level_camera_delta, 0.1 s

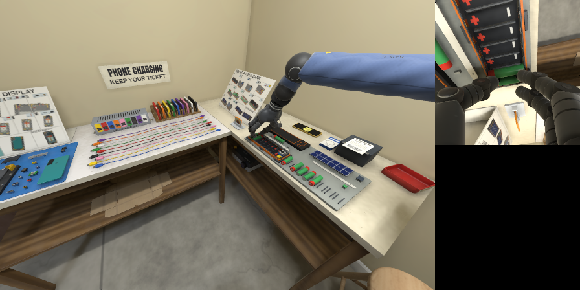R 217 421 671, -18 93 33, -96 -9 -25, 28, tips 0 -26 176, 15 24 177, -15 25 178. Camera 475, 0 60 80, 100 0 0

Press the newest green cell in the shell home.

R499508501500500500501t500499501i500500501m500500501
